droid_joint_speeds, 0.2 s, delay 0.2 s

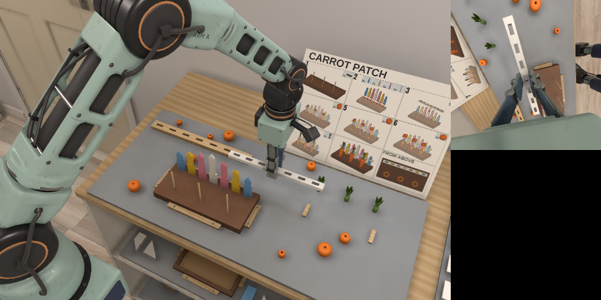R joints 28 40 5 95 -5 44 -110, 512 -216 160, 0 0 -100, -100 1 0, 17. Torso joints 440. Base. Camera -95 -427 912, 59 34 -73, 47 -88 -3

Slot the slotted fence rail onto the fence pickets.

[-0.44, -0.31, -0.01, 0.36, 0.05, -0.05, 0.41, 1.00, 0.000, 0.000, 0.000, 0.00]
